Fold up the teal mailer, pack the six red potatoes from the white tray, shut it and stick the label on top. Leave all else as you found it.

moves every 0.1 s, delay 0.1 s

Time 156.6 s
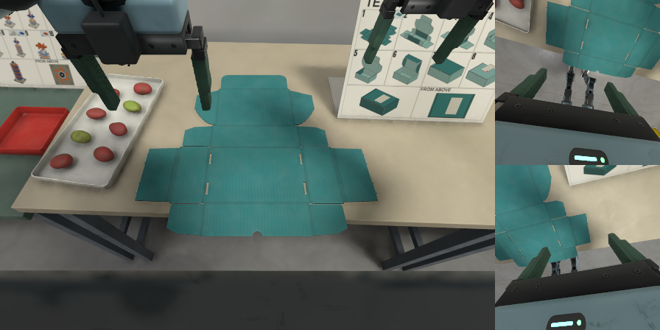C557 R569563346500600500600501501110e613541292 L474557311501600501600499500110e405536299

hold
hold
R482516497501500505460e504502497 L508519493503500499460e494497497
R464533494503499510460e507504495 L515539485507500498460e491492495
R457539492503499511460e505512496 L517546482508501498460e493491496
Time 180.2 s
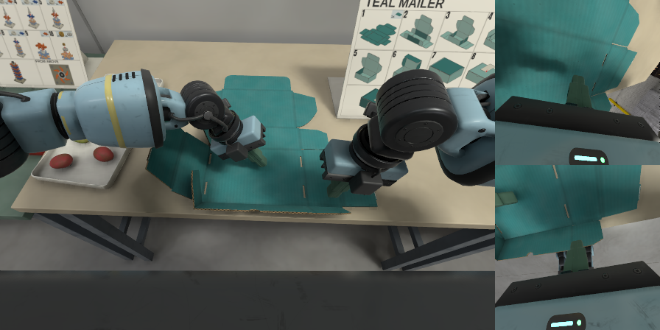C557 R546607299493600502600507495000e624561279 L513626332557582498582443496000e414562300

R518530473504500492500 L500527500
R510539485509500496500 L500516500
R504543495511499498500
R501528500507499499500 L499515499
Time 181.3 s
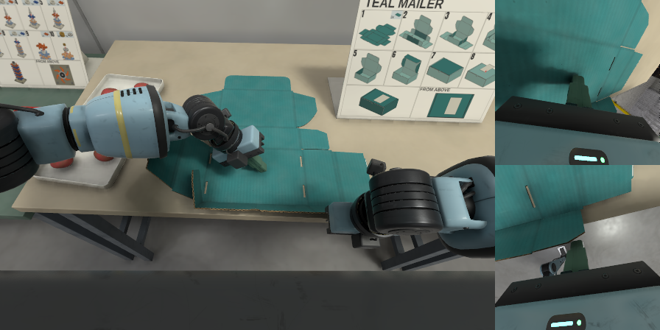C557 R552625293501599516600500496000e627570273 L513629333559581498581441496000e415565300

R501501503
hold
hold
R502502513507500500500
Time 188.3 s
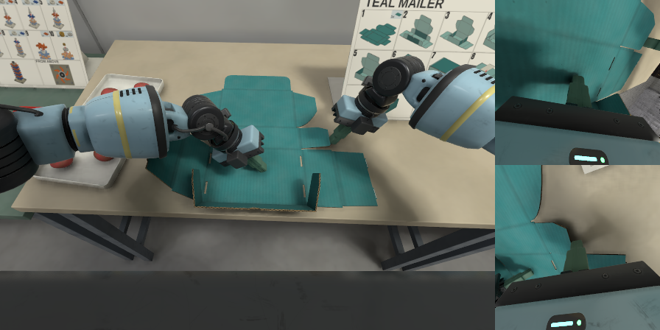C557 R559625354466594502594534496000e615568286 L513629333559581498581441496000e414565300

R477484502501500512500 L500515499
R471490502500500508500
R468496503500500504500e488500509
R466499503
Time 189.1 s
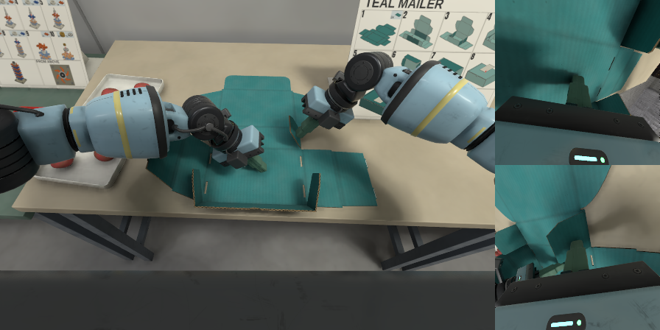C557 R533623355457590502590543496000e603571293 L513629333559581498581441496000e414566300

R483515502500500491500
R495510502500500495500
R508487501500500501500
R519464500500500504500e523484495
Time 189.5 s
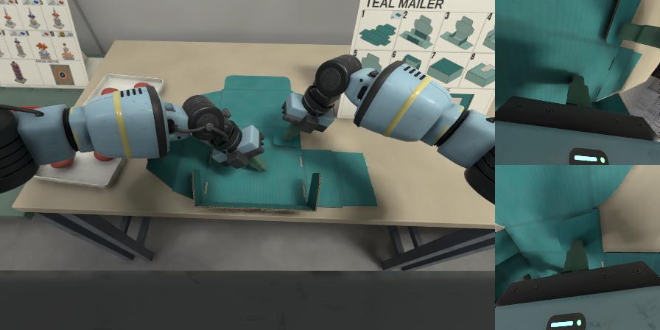C557 R529624355464593502593536496000e599570295 L513629333559581498580441496000e415566300

R527454499500500502500e526477495
R530457496500500498500e524476494
R534467490499500495500
R538479484499500495500
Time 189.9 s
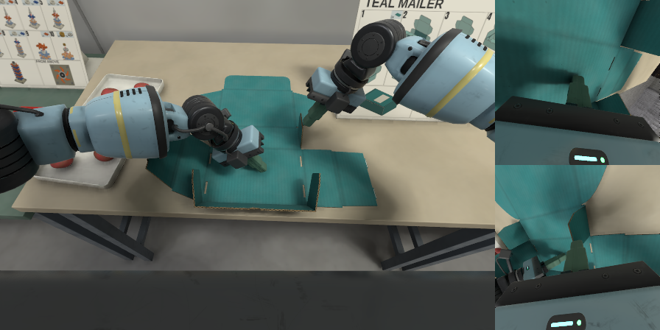C557 R542606352466594502594535496000e610561292 L513629333559581498581441496000e415566300

R543491477499500496500
R545499473499500495540
R544508470499500492540
R541516469499500489540
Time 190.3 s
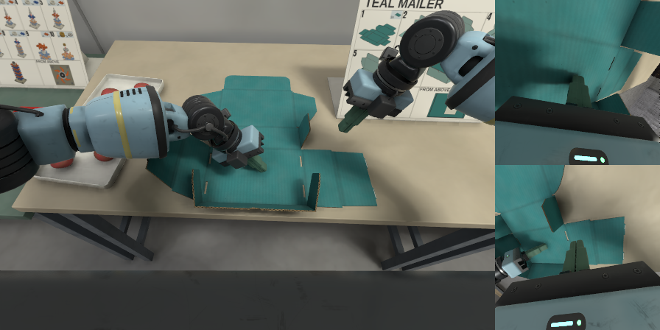C557 R561604340474597502596526496015e625558281 L513629333559581498581441496000e414566300

R535527472498500488539
R527535476499499489500e513503483
R517544482499499492500e507506489
R510546487499500495500e502512493
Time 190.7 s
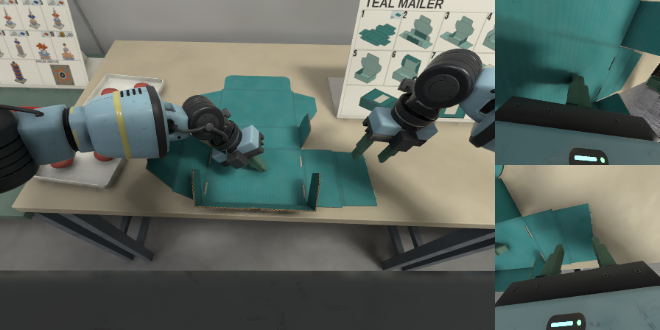C557 R573619329489599501599511496054e631560273 L513629333559581498581441496000e414566300

R505531493499500497500
hold
hold
R500501502
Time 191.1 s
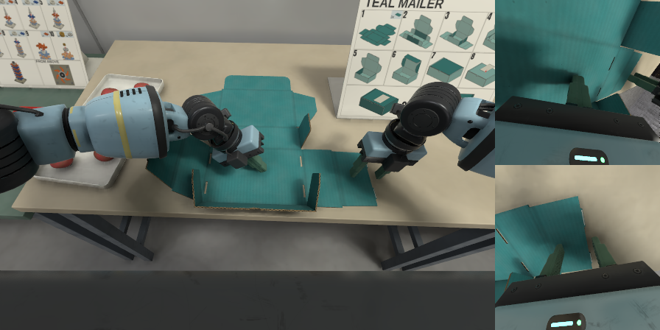C557 R574626327492600500600508496054e631562272 L513629333559581498581441496000e414565300

R500503502
R500510501
R500517501
R497513501
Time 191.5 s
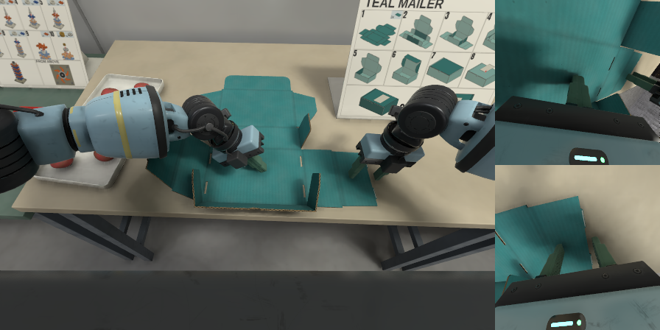C557 R574630327492600500600508496054e631564272 L513629333559581498581441496000e414566300

R493508501
R490507501500500501500
R487506501
R486498501500499502500
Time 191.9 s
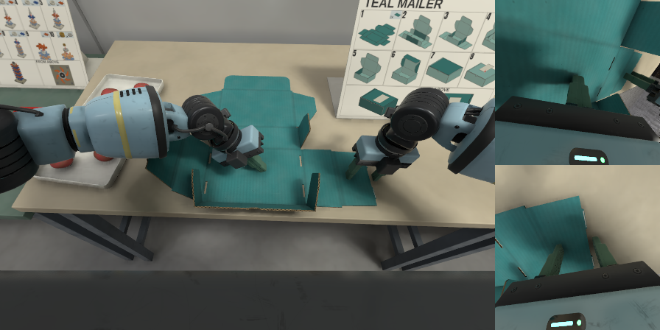C557 R572630327495600501600505496055e629564274 L513629333559581498581441496000e414566300

R489490501
R490482502500500504500
R487479502500500506500
R484479502500500508500
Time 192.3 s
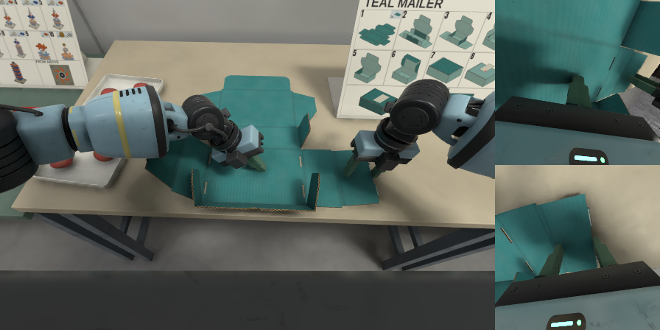C557 R570623327494600500600506496056e629563274 L513629333559581498581441496000e414565300

R482480502500500509500
R479483502501499508500
R481487502501499508500
R501499502500499511500
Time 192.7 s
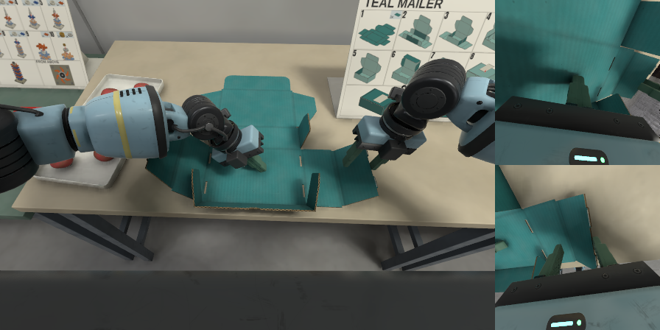C557 R565614327486599501599514496055e629561275 L513629333559581498581441496000e414566300

R523513501500500513500e520498473
R527529501501500513500
R519537500501500512500
R509527500
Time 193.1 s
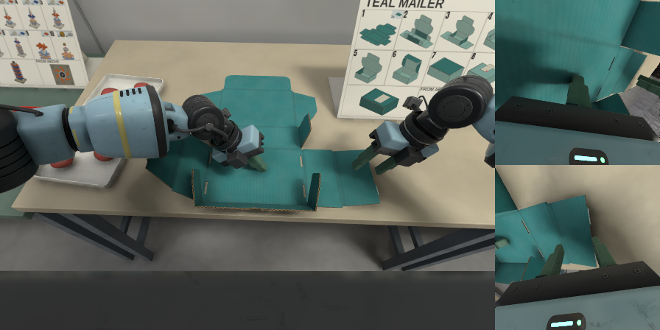C557 R574625327468595501595532497054e636562265 L513629333559581498581441496000e414565300

hold
R501501502500500501500
hold
hold
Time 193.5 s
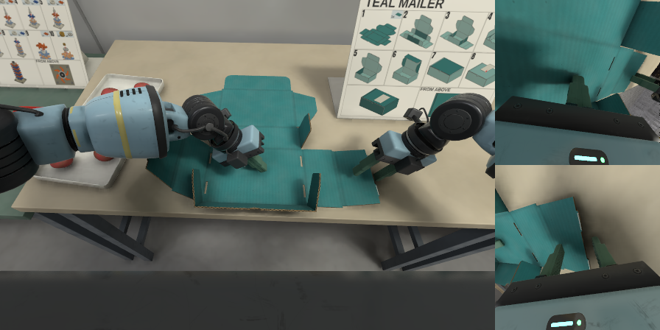C557 R575627327466594502594534496054e636563263 L513629333559581498581441496000e414565300

R491497502500500503500
R484491503500500507500
R484484503500500511500
R487478503500500514500
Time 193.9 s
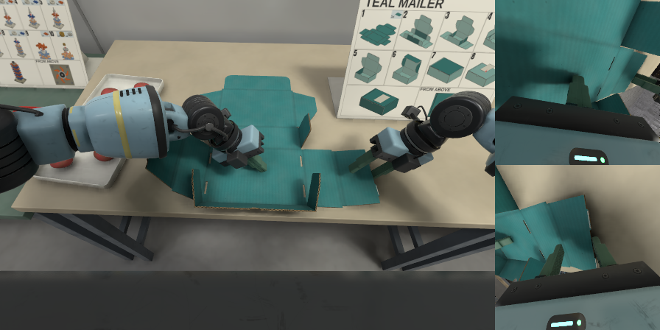C557 R570622327457590502590543497054e636563263 L513629333559581498581441496000e414565300

R482480502500500512500
R479486502500500506460
R477495502499500497460
R479503502499500489460
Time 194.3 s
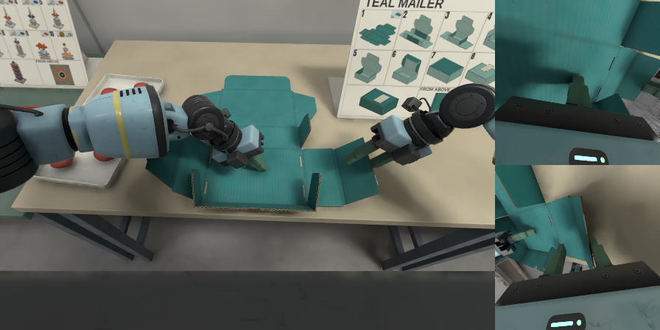C557 R562616328450587502587550497031e635563265 L513629333559581498581441496000e414565300

R487508502499500484469e486498522
R495509502500500483500e486496521
R496509502500500483500
R496509502499500483500
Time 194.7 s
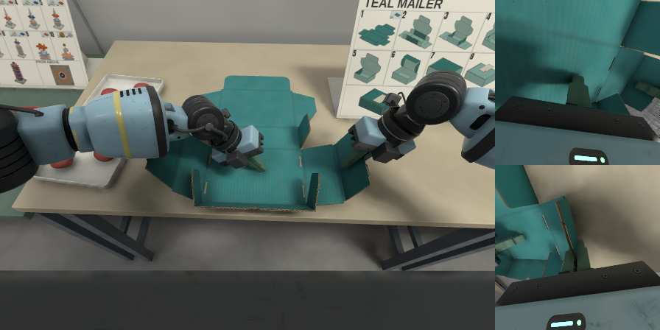C557 R560619328475597501597525496003e629562275 L513629333559581498581441496000e414566300

R498507502499500483500
R498502502499500484500
R493486502499500487500
R486470503499500490500
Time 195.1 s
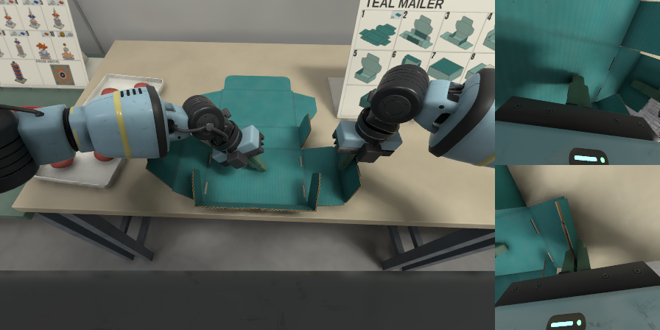C557 R558617328499600500600501496002e621561283 L513629333559581498581441496000e414566300

R477466503500500492500
R471470503500500493500e471484526
R466477504500500494500
R462484504500500495500
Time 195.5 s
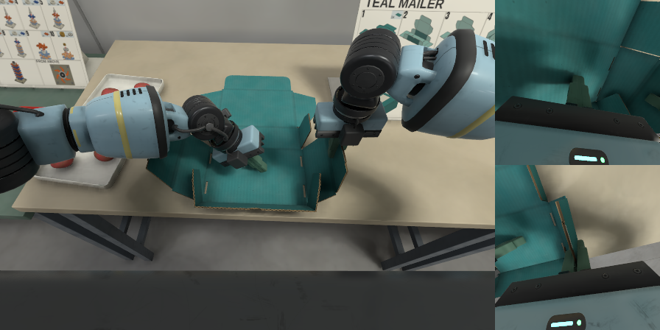C557 R546605328510600500599490496003e609555294 L513629333559581498580441496000e414566300

R459492504500500494500e457493524
R460495503500500494500e458486521
R474496503500500497500e472486513
R488494502e491492504
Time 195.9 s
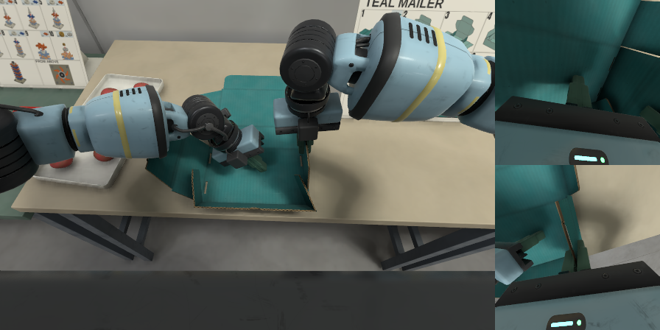C557 R531604329519598500598481497003e593552302 L513629333559581498581441496000e414565300

Re499497501
R496494501
R498497501500501502538
R503494501500501504500
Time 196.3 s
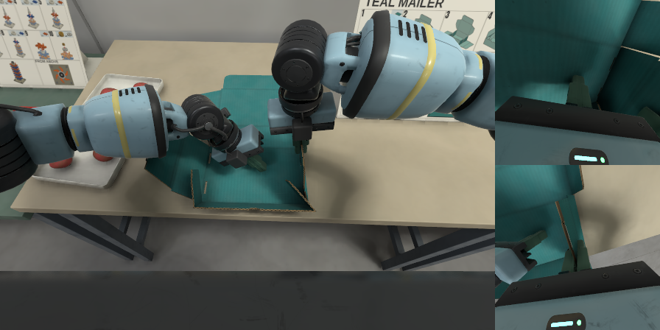C557 R531603329518598500598482496010e593551302 L513629333559581498581441496000e414565300

R512494500500500505500
R518496501500500505500
R517492501500500505500
R513479501499500506500
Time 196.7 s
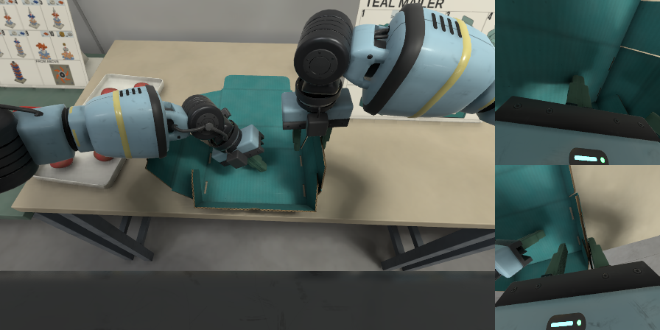C557 R537600329511599500599489496041e601550299 L513629333559581498581441496000e414565300

R510467502499500506500e518484492
R508463506500500506500e511481495
R506467512500500505500e506484497
R504481525
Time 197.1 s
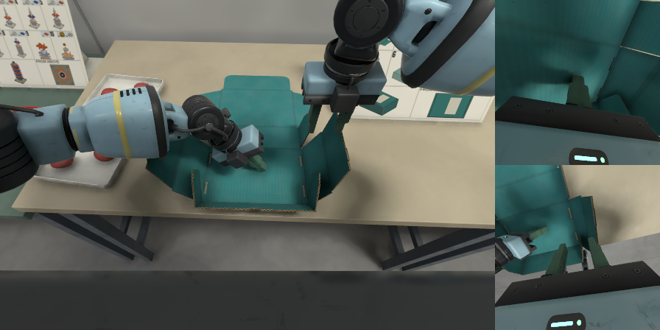C557 R540585331502600500600498497041e606544297 L513629333559581498581441496000e414566300

R502496538 L500512498
R500508545 L501501499499500501500
R501515548500500498460 L505489499
R501521546 L521486492
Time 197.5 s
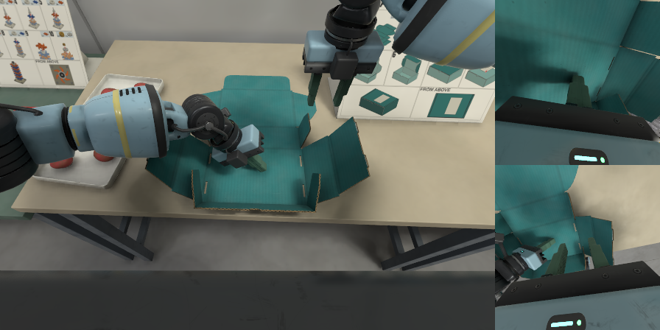C557 R540586348502600499600498497032e598544300 L514628332558581498581441497000e414564300

R501525543501500498500 L536489485
R503530541 L539499482500500501500
R503534538501500498500 L533507486e529499506
R502539532 L519517492500499501500
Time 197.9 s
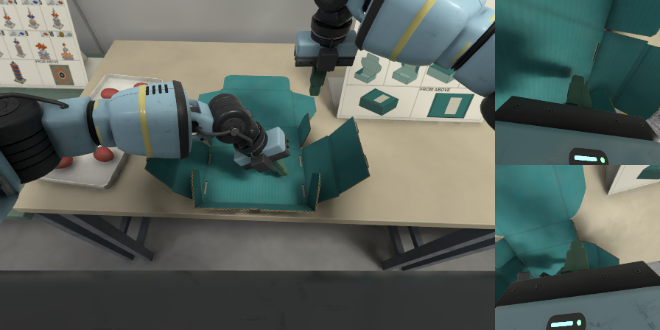C557 R541598366504600499600496496000e583548305 L529626326558582498582442496000e426563303

R502541526 L506522497
R502546515501500499500 L500516499
R501547505e489519499
R501533501
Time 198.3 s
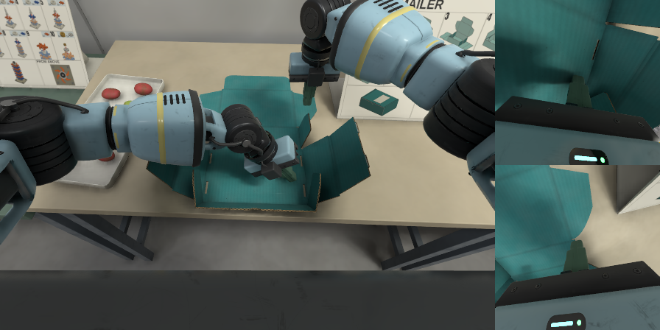C557 R542617374505600499600495496000e574556306 L531629326559581499581441497000e428565303

L499513499
hold
hold
R500500493501500500500
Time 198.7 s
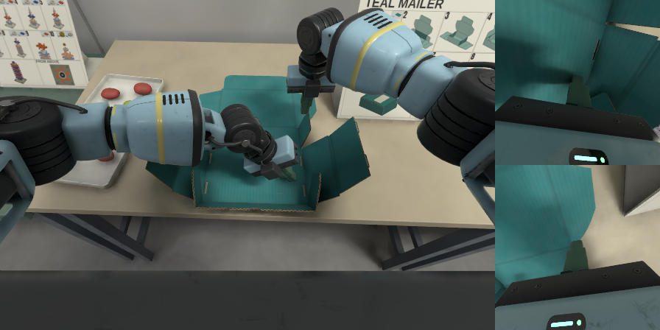C557 R542619373505600500600495496000e574557306 L531629326559581499581441497000e428565303

R499497485502500500500
R500490481504500500500
R499485481505499500500
R499486479505499500500
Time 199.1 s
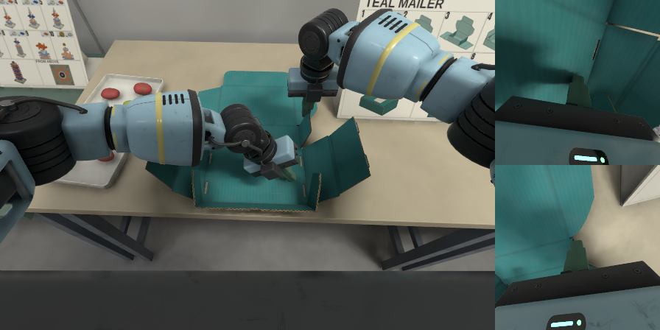C557 R541615366506600507600495496000e587556303 L531629326559581499581441497000e428565303

R499488477506500500500
R499491475505500500500
R499495473504500500500e523496491
R499499472504500500500e520497492
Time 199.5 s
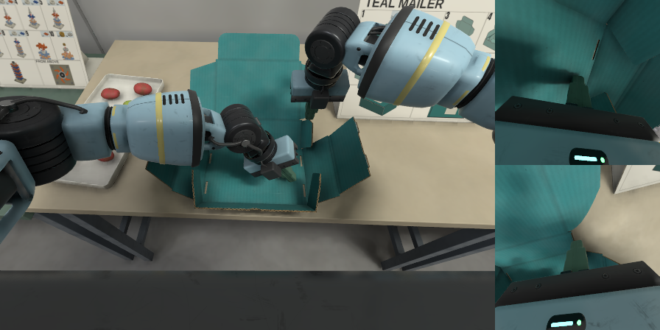C557 R541609357506598518600495495000e598553300 L531629326559581499581441497000e428565303

R499503472503500500500
R498507474
R497510476
R496512480
